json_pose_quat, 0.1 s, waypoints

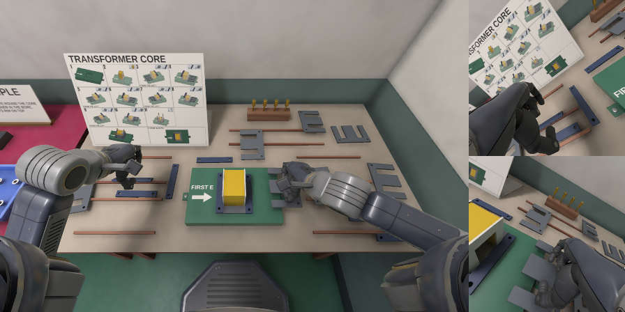R 366 -149 53, -1 20 -98, 100 -2 -1, 24, tips 17 20 107, 17 73 108, 6 45 62, -10 43 56, -22 42 51. L 381 269 113, 0 0 -100, -100 0 0, 28, tips 16 -17 106, 16 -77 107, 7 -44 74, -10 -40 66, -22 -39 60. Base. Head 0 55. Camera 104 0 592, 57 0 -82, 0 -100 0
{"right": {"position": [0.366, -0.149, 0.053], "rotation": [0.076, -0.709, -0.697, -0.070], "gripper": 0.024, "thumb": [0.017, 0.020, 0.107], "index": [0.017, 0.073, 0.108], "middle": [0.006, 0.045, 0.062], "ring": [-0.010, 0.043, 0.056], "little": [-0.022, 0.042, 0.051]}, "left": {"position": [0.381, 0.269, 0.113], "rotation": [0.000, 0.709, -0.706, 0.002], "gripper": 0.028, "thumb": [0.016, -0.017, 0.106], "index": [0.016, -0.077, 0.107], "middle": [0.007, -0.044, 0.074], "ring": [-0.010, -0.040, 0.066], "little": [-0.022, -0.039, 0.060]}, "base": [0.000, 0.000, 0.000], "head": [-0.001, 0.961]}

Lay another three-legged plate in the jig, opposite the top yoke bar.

{"right": {"position": [0.359, -0.085, 0.046], "rotation": [0.073, -0.709, -0.697, -0.072], "gripper": 0.008, "thumb": [0.018, 0.035, 0.102], "index": [0.019, 0.058, 0.102], "middle": [0.006, 0.044, 0.063], "ring": [-0.011, 0.044, 0.055]}, "left": {"position": [0.381, 0.270, 0.112], "rotation": [0.005, 0.709, -0.705, 0.002], "little": [-0.021, -0.039, 0.060]}, "base": [0.000, 0.001, 0.000], "head": [0.000, 0.957]}
